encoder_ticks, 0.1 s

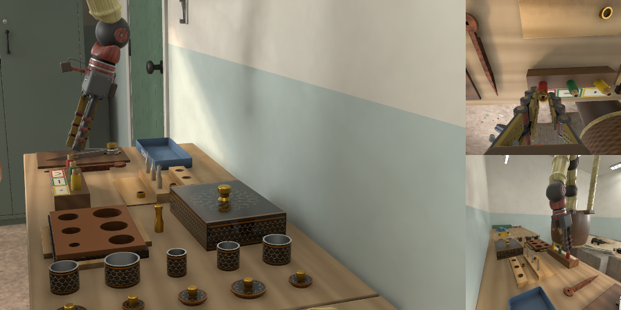R joints -42 33 38 87 19 41 21, 342 364 118, -34 -3 -94, 8 -100 0, 18. Torso joints 409. Camera 345 -1112 449, 25 94 -25, 97 -25 1
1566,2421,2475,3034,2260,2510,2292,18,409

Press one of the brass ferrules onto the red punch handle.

1567,2423,2474,3032,2264,2515,2289,0,409
